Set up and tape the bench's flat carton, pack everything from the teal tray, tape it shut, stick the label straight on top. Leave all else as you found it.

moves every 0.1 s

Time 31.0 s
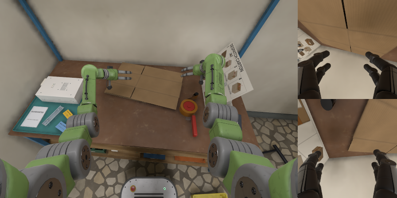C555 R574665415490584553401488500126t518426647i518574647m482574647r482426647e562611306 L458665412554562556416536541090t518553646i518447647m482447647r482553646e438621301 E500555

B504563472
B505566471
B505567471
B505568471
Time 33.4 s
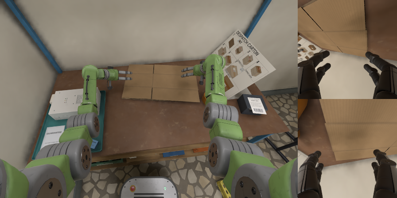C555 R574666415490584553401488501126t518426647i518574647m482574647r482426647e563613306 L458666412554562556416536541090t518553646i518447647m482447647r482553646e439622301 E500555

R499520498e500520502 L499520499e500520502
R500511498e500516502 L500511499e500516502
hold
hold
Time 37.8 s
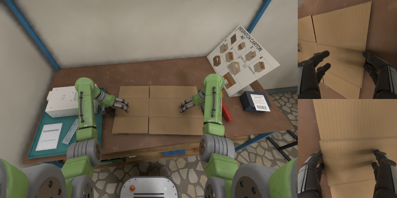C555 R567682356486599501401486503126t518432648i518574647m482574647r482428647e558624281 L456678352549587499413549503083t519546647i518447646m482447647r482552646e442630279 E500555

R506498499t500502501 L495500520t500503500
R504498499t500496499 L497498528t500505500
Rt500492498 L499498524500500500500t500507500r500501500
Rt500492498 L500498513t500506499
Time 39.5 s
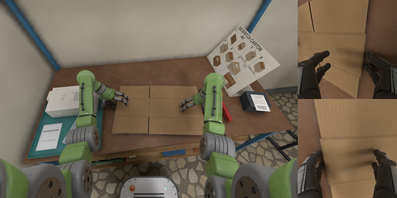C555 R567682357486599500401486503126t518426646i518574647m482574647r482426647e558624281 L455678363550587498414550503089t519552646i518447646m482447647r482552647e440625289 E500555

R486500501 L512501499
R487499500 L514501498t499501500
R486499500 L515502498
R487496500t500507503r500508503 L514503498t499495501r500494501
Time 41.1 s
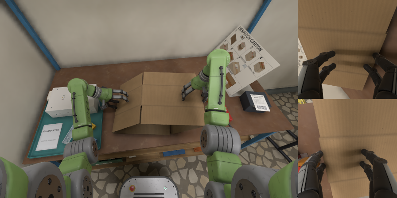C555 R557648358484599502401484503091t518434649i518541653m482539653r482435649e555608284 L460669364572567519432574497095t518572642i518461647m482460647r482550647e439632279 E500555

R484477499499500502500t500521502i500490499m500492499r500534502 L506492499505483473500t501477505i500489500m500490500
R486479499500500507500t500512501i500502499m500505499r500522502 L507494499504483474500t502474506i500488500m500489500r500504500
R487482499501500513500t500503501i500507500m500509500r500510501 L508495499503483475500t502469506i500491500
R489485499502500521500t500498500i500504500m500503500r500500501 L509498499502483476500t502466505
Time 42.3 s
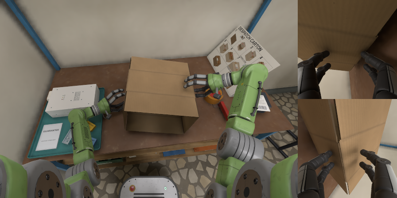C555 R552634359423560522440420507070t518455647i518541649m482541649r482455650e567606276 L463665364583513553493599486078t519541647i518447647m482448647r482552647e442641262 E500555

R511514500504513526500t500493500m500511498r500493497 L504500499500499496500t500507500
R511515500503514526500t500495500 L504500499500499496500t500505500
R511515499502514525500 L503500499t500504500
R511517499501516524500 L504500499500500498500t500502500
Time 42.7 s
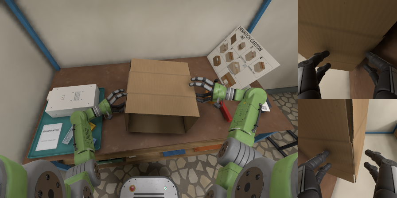C555 R557639360412525541478403511090t518446647i518553647m482553647r482448647e569614271 L464666364583509555499599486090t519552647i518447647m482448647r482552647e442641261 E500555

R511520499500517523500t500499499 L504499500
R509523499499515519500 L504499499t500498500
R506525499499511513500 L503499499
R500527499499506505500t501499500 Lt500497500
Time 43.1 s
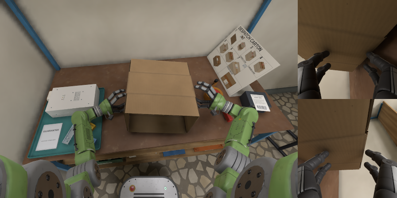C555 R562647361419503558506401513091t518446646i518553646m482553647r482447647e568621267 L465666364584509554499599486092t518555646i518447647m482448647r482552647e442641261 E500555

R496527499499502498500t501499500 L502499500
R493524500500500495500 L503499500t500496500
R492520500500499495500 L504499499
R493513499499499496500t500500501i500495501
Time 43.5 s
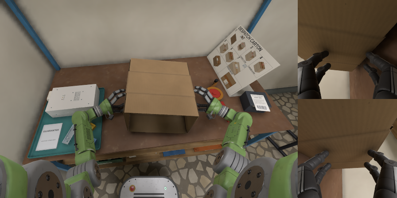C555 R561656361420505560503401513097t519446646i518560645m482553647r482447647e568624267 L465666364583508555500599486093t518553646i518445646m482448647r482552647e442641261 E500555

Ri500492502 L504500499t500497500
Ri500489502 Li500504501
Rt500502500i500490502m500497500r500504500
R494500499t500507500i500485502m500490500r500510500 L504498499499500502500i500505501
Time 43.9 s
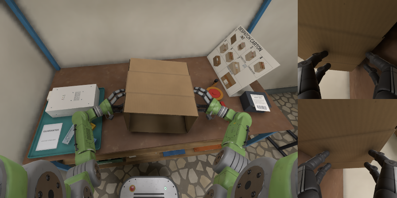C555 R561657362420507560502401513097t518448647i518560645m482553647r482448647e568624268 L465665364583507555501599486093t518553646i518444646m482448647r482552647e442641261 E500555

R495490500494500499500t500511500i500478502m500484500r500517500 L504488499495500502500i500506501
R495478501489499499500t500512500i500477502m500485500 L504477498489500502500t501498501
R493469502484499499500t501506500i500484501m500495500r500504500e494480498 L502468498484500502500i500507502e503498496
R492467504480499499500t501499500i500495500m500504500r500495500 L500466498480500502500i500508502
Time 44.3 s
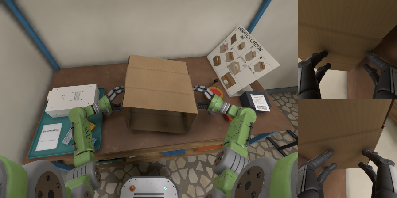C555 R561650362420514558502404526071t518456647i518543647m482537647r482463647e566620266 L465658363583514554501596473094t518553647i518443646m482448647r482552647e443641259 E500555

R492468507477499499500t501496500i500503500m500508500r500492500 L498467499478501503500i500509502
R492471509476499500500t500496500i500505500m500508500r500492500 L498469501476501503500i500510501
R491475509476499500500t500495500i500507500m500507500r500493500 L498472502476500502500
R491478509476499500500i500508500m500505500r500495500 L498475502476500502500i500511501
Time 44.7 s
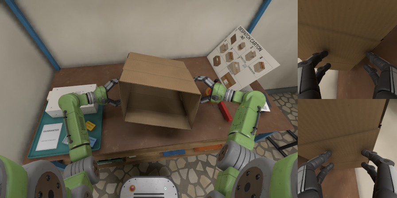C555 R559639365419531550502417556074t518453647i518543646m482546647r482454647e567611270 L464646364583531547501583444094t518554647i518444646m482448647r482552647e441637264 E500555

R491481508476499500500m500504500r500496500 L497479501476501502500i500511501
R492484508476499500500t501497501i500506501r500497500e506484523 L497480501475501502500
R492488508476499500500t501497500m500502499 L497484501475501502500t500495500i500511501
R492492508476499500500t501497500i500504500r500498500 L497487502476501502500i500511501
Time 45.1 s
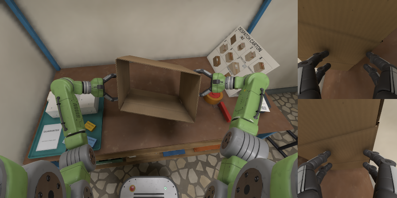C555 R557634368418545536502440580082t518451647i518548647m482550647r482450647e570604278 L462639364583545534501560420092t518554647i518446646m482448647r482552647e438630273 E500555

R491496508475499500500m500502500e505491529 L497491502476501502500
R491499508475499499500e505496531 L498493503475501501500t501496500i500509501
R492504508476499499500i500502500 L498498503475501501500t501500500i500505501
R492506508476500499500e504491532 L498500503476501501500t500502500i500502501
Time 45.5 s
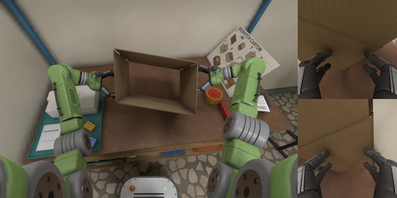C555 R555633371418554518501469595088t518448647i518551646m482552647r482449647e572599290 L459637365583554517501529404080t519550647i518453647m482448647r482552647e434620284 E500555

R491513507475500499500e504496533 L498506503476501501500t500503500i500500501
R491517507476500499500e503496533 L498510503477501501500i500499501
R493520504479500499500e503497529 L500514502480501501500t500502500i500498501e496474524
R495523500483500499500e502499523 L502516500484501501500i500497501
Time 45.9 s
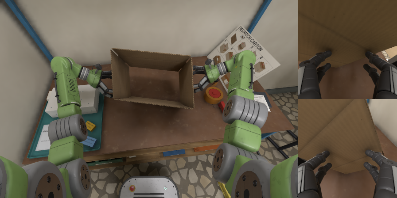C555 R553637374417556502501498600089t518448647i518553646m482552647r482449647e575596303 L457639366583556502501501400084t519552647i518452647m482448647r482552647e432610294 E500555

R497519496491498498500e500505513 L503512500491500501500i500497501e500490511
R499516492498497498500e499510504 L502509501497498501500i500497501e501497505
R499510484504495498500e496512491 L501502504503496501500i500497500e502506497
R499506476507493499500e495512484 L501498507507495501500i500497500e502512494
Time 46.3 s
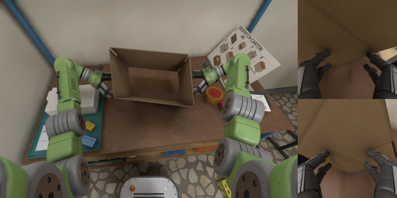C556 R553644371418557494497507600091t519448647i518555646m482552647r482449647e575598303 L457643367582557499504492400090t518555647i518449648m482448647r482552647e431608294 E500555

R497504468508491500500t500499500i500498501m500501500r500498500e493512478 L502496510508493502500t500498500i500497499e503515493
R495503465507491500500i500497501e492510476 L504495511508492501500i500499499
R495503475504494500500i500496501 L504497508505494501500t500497500
Lt500497500
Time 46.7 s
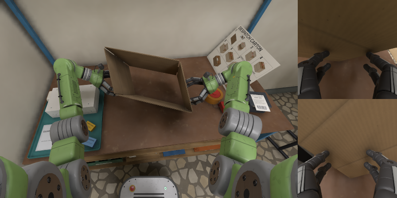C555 R552646360418557492489497599092t519447647i518555646m482553647r482447647e572604294 L458642372581557511512501401091t518554646i518447647m482448647r482552647e433613292 E500555

Ri500496501
hold
Lt501498500
R499499498500499500500i500497500
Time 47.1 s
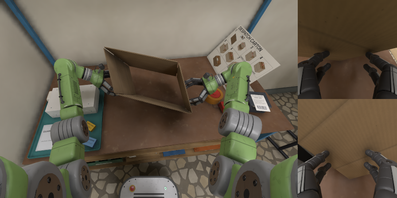C555 R552647359418557491488497599090t519447647i518553647m482553647r482447647e572604294 L458643372581558512513502401090t518553646i518447647m482448647r482552647e433613292 E500555

hold
hold
R500499499500500500500
R497500490501498500500 L503499502501498500500t501500501
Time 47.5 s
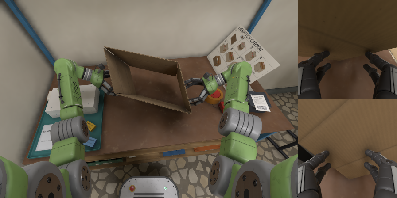C555 R552647359418557491487497599089t519447647i518552647m482553647r482447647e572603294 L458643372581558512513502401089t518552646i518447647m482448647r482552647e433614292 E500555

R490501467503494500500 L510497510504494500500
R488501461504492500500i500499500 L512496513505493500500
R497500490503496501500 L503496505504497500500
R507500525501501501500 L492498494501501500500
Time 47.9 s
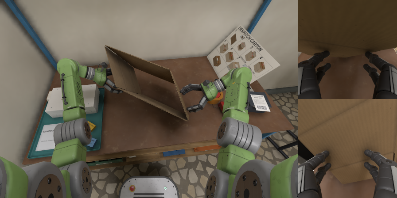C555 R549647351419557489481492598088t519447647i518551647m482553647r482447647e569604287 L461641377580557519519507402089t519552647i518447647m482448647r482552647e435615292 E500555

R512500541499504500500i500501500 L488501485500504501500t500501500
R511500540499506500500i500502500 L490501479500506500500
R508499533500506499500e509501523 L492500474500506500500e498499495
R507498524501506499500i500502500 L492499473500506500500t499501499
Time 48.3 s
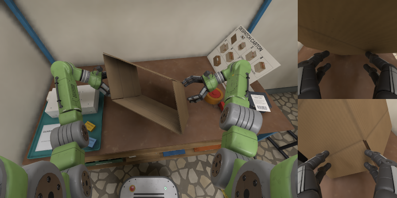C556 R553647365418557493487494599089t519447647i518552647m482553647r482447647e574602299 L457642368581557514512507401089t519552647i518447647m482448647r482552647e433615287 E500555

R509497514501507499500 L490498479500506500500
R514498507501508499500i500501500 L486498489499507500500
R517500502501508500500 L483499497499507499500
R517501500501507500500 L484500500500506500500
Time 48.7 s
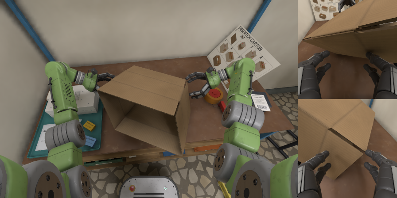C555 R558646371418557501497493600090t519447647i518553647m482553647r482447647e577603301 L452641364582557507503507400090t518553646i518447647m482448647r482552647e430612289 E500555

L490500500500504500500
R503499498
hold
hold
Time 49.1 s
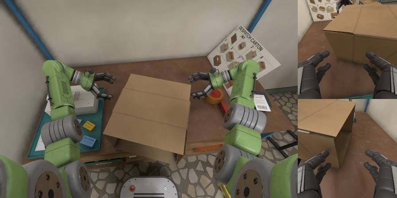C555 R561647370418557504500493600090t519447647i518553647m482553647r482447647e578604299 L449641363582557504500507400090t518553646i518447647m482448647r482552647e429610290 E500555

hold
hold
R499498499
L500499499
hold
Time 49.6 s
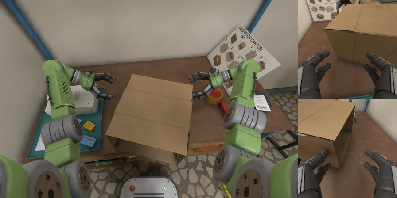C555 R561646371418557504500493600090t518447647i518553647m482553647r482447647e577604299 L449641363582557504500507400090t518553646i518447647m482448647r482552647e429610290 E500555

hold
R505506489498507502500 L502507494499502499500
R510514478496514503500 L504516490497504498500
R510518471495517504500 L505520486496505498500
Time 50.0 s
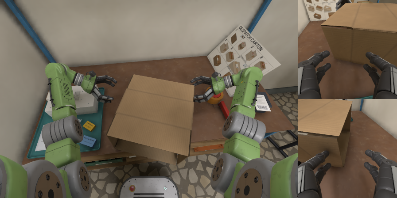C555 R563650365418555513513496599090t518447647i518553647m482553647r482447647e577608292 L450645361583556499496504400090t518553646i518447647m482448647r482552647e429610290 E500555

R507516470495516505500 L505519486496505498500
R501517466496510506500 L505520487496505498500
R495518462498504507500 L505521488497505498500
R490517460499500507500e488516470 L505521488497505498500
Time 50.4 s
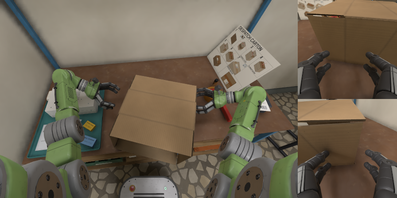C555 R563657352416549521525502597090t518447647i518553647m482553647r482447647e573617277 L452654356584553491489500401090t518553646i518447647m482448647r482552647e429612291 E500555

R488517458499499507500e487515471 L505520487496505498500
R488516458499499506500e486512472 L505519487496506498500
R488516457499499507500e486509473 L505519487497506498500
R488517458498499507500 L505520487497505499500
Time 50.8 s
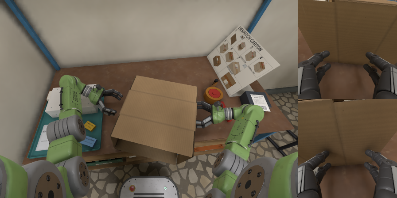C555 R559663337412543521525505597090t518447647i518553647m482553647r482447647e567623265 L454661352585550482482495402090t518553646i518447647m482448647r482552647e429613293 E500555

R488516460498499507500 L505520488496505499500
R490514466499499505500 L504516490497504499500
R493511474499500504500 L503511492498503499500
R496505485 L501506495
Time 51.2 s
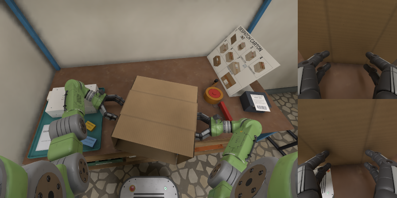C555 R555669323409537520525509596090t518447647i518553647m482553647r482447647e562625256 L456669347585547474476491403090t518553646i518447647m482448647r482552647e430615295 E500555

R498502493
L500500499
L500500499500500500500
hold
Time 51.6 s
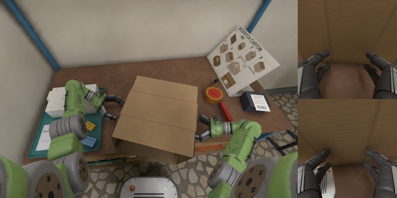C555 R555669322409536520525509596090t518447647i518553647m482553647r482447647e561625256 L456669347585547474476491403090t518553646i518447647m482448647r482552647e430615295 E500555

L500499499
L501500498
R497499498501500502500 L505506495
R494498496502500503500 L508512492
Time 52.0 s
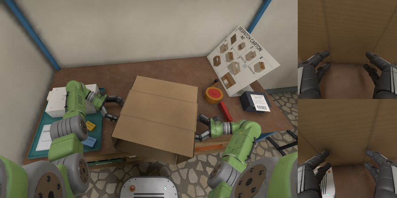C555 R554669322408535520524509597090t518447647i518553647m482553647r482447647e561625256 L457671346584547474476491403090t518553646i518447647m482448647r482552647e430616294 E500555

R493499496501500503500 L510512492e505508495
R493499498501500502500 L510507494e505504496
R495499501 L509503496e504502497
R496499504 L509502498500500500500e504503498
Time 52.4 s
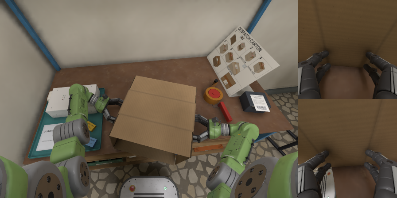C555 R552669322408532521524508597090t518447646i518553646m482553647r482447647e560625255 L460674345585547475476492403092t518553646i518446646m482448647r482552647e432619292 E500555

R497499510500498500500 L509502501500499500500e504502500
R498500515500497500500 L508502504t501499501e503502501
R500500521500496498500 L508502507500497501500i500501501
R502499526500495495500 L508501511500496502500
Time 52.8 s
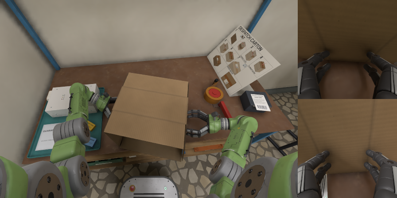C555 R553668329407533517521508597091t518448647i518555646m482553647r482447647e564625260 L461673348585547478480491402092t518556646i518448646m482448647r482552647e432618293 E500555

R503498529499494493500i500498501 L508500512500496503500t501496501i500500501
R503498531499494493500t500499500i500497501 L508498514501495503500
R503499530499494493500i500495501 L507498513501495503500t501496501
R503498530500494493500 L507498513501495503500
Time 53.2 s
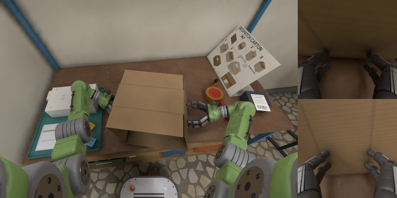C555 R556668341409541510514509599093t518448647i518557646m482553647r482447647e570622271 L463673353585550483486491401092t518555647i518447647m482448647r482552647e433618294 E500555

R503498530500493493500i500493501 L507498514501495503500t501495501
R503498530500493493500t500499500i500493502 L507498514500495503500
R503499530499494493500t500499500i500492502 L507498514500495503500t501495500
R503499529499494492500i500491502 L507498514501494503500
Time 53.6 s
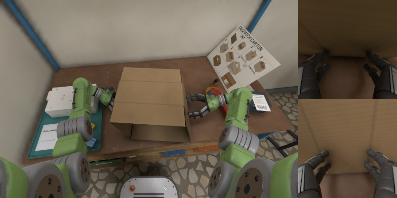C555 R559668353413549503508508599095t518447647i518557646m482553647r482447647e575617285 L465673359583554488492491401091t518553647i518447647m482448647r482552647e434618295 E500555

R503498528500494493500i500490502 L506498513501495502500
R502498525500494493500t500501500i500489502 L505498512501495502500
R501498520500495494500i500489501 L505498510501496502500
R500498515500496495500 L505498507500496502500
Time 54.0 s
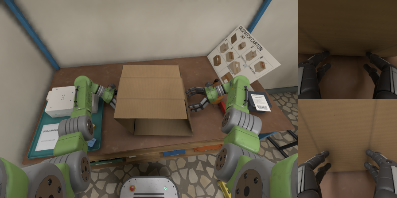C556 R561667363417555497502509600091t518447647i518554647m482553647r482447647e578611298 L466673364582557493497492400090t518553647i518447647m482448647r482552647e435618296 E500555

R498499507
L503498501
Ri500491500 L502498500t501495500
hold
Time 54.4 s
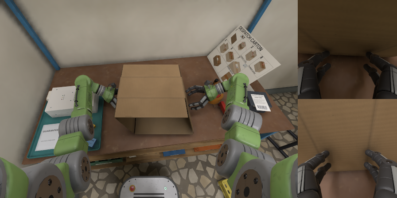C555 R561667365418556497502509600090t518447647i518553647m482553647r482447647e579609300 L466673365582557494498491400090t518554647i518448647m482448647r482552647e435618296 E500555

hold
hold
R506499497508498499500i500493501 L501498499508499500500
R514497496516498499500 L500496499516499500500
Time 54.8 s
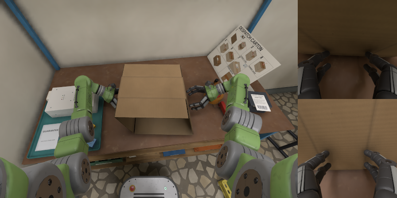C556 R562667364418557498502505600086t518447647i518550647m482553647r482447647e579610299 L466673365582557496498495400088t519552646i518447647m482448647r482552647e435619294 E500555

R516495495522499500500i500496501 L500495496521499500500
R513494496524499500500i500503500 L501495496524499499500t499502500
R510495496525499500500i500506499 L503496496525499499500t499504500
R509495498525500500500i500507499 L503497498525500499500
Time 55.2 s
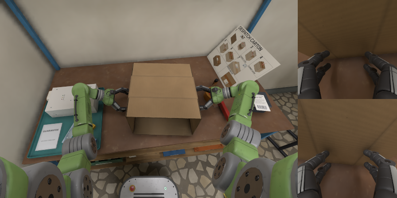C555 R568665364418554518500468595086t518447647i518550647m482553647r482447647e578618290 L467671365582555517499531405088t518552647i518448647m482448647r482552647e438628282 E500555

R505495498525500500500 L502496498525500499500
R502494498526500500500 L502496498526500499500
R500495496525500500500 L502496497526500499500
R499495496525500501500 L503496496525500499500
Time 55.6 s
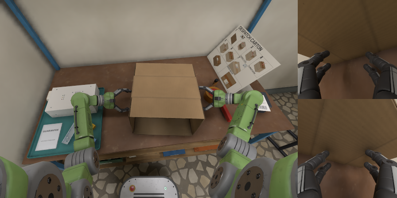C555 R569663364418546534500440580090t518447647i518553646m482553647r482447647e576626280 L468670365582546533499560420089t518553647i518448647m482448647r482552647e441634271 E500555

R499495497525500501500 L503496496525499499500
R499494497526500500500 L503496497525499499500
R499495497526500500500 L503496497526500500500
R499494497525500500500 L503495497526500500500
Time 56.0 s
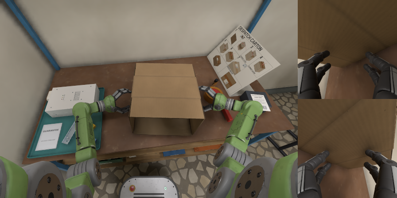C555 R569660364418529550500413550090t518447647i518553646m482553647r482447647e573632273 L470667364582530549499586450089t518553647i518448647m482448647r482552647e443639262 E500555

R499494497525500500500 L503495497526500499500
R499494496525500500500 L504496497525500499500
R498496497522500500500 L504496497522500499500
R497496498518500501500 L504497497518500500500
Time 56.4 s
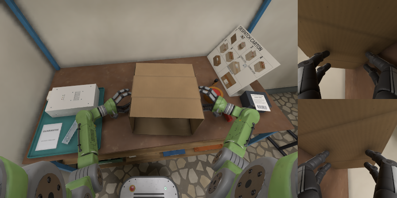C555 R569658363418511556500402520090t518447647i518553646m482553647r482447647e571635270 L471665364582511556500598480089t518553647i518448647m482448647r482552647e445641258 E500555

R495497498511500501500 L504498498510500500500
R494498498504500500500 L505499499504500500500
R492499499 L506499499i500499500
R490500499i500500501 L508500498i500499500
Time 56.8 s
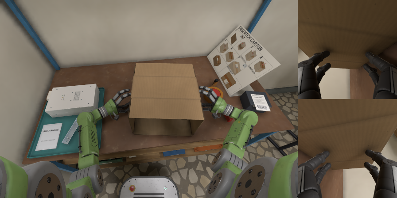C555 R568657363418507557501401513090t518447646i518553646m482553647r482447647e571636269 L472665363582507557501599487089t518553647i518448646m482448647r482552647e445642257 E500555

Rt501500500
hold
Li500499501
Rt502500501 Lt501501500
R491499500498500500500 L508499499499501502500
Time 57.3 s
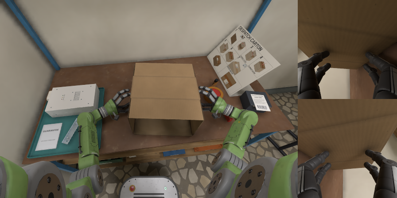C555 R568657363418507557500401513090t518447646i518552646m482553647r482447647e571636269 L472665363582506557502599486090t518553646i518447646m482448647r482552647e445642257 E500555

R491490501494500500500 L508489499495501502500i500499502
R491480501489500500500 L507479498489500502500
R489472503484500500500 L506471498485500502500
R487470504481500500500t502501501i500502502 L504469498482501502500t502501501
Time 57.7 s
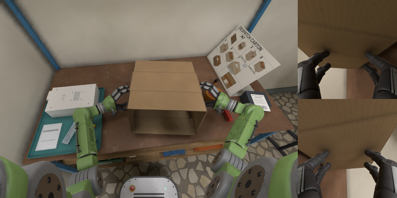C555 R568650363418515556500403526090t518446647i518552646m482553647r482447647e570634268 L471658363582513555502596474089t518552646i518447646m482448647r482552647e445641256 E500555

R485471507479500500500 L502469500480501502500
R484474508478500500500t503502500i500503501 L501472501478501502500
R483476509477500501500e500489515 L501474502477501503500t501502500
R483479508477500501500e501490518 L501476502477501503500
